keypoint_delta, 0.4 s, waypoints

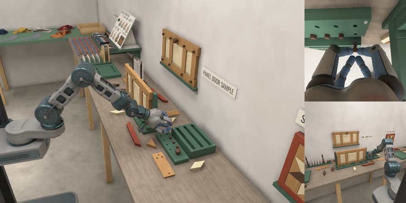R 105 797 1170, 76 57 30, 13 -59 80, 14, tips 0 -20 156, 20 0 157, 0 13 153, -12 0 153. Base. Camera 888, 1 49 87, 100 -2 0

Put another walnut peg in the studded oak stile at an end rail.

R497412493503495495508507465t500506498i489500495m500497499r502500499 B500500500
